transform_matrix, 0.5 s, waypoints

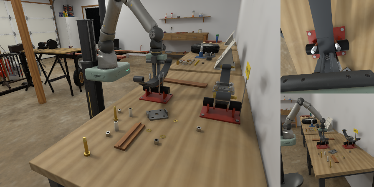R 491 -161 942, 0 0 -100, 100 -6 0, 12. Base. Camera 825 -1080 1216, -40 84 -37, 91 42 -3
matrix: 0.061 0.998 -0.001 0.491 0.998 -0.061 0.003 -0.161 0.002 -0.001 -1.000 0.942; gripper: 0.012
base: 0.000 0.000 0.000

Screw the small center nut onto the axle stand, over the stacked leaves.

matrix: 0.919 0.395 -0.005 0.492 0.395 -0.919 0.001 -0.161 -0.004 -0.002 -1.000 0.941; gripper: 0.000
